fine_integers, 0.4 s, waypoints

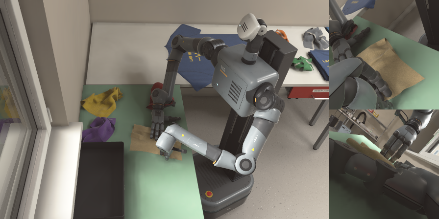R 422 -128 738, 23 37 -90, 48 76 44, 96, tips 124 1 32, 34 147 91, 6 154 100, -22 146 95. L 478 56 798, 7 9 -99, 57 81 12, 7, tips 17 -35 124, 24 -58 125, 6 -58 124, -14 -59 121. Base. Camera 1052 847 2133, -39 -58 -72, -87 48 8
42218,-12831,73771,8099,28332,6518,9600,12393,124,3210,3394,14745,9053,560,15404,10031,-2207,14601,9513,47752,5621,79778,9356,29559,1728,671,1668,-3497,12407,2449,-5812,12479,560,-5823,12442,-1362,-5872,12104,0,0,0

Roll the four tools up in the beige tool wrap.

41732,-13705,73371,8131,28401,6516,9600,12385,71,3196,3383,14808,8919,560,15231,10166,-2156,14440,9720,47741,5654,79307,9386,29620,1545,984,1738,-3436,12380,2459,-6501,12622,560,-5805,12474,-1408,-5796,12057,0,-1,0
